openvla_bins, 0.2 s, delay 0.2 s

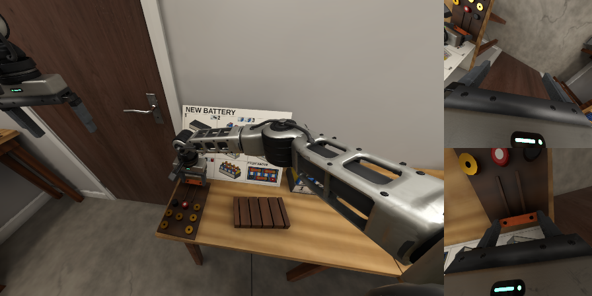R -114 135 603, 1 74 67, -98 -12 14, 75. L -393 -47 370, 0 74 67, -98 12 -13, 110. Base. Camera 536, 0 -74 -67

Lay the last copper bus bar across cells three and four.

150 112 116 128 128 128 151 128 128 128 128 128 128 255 128 128 128
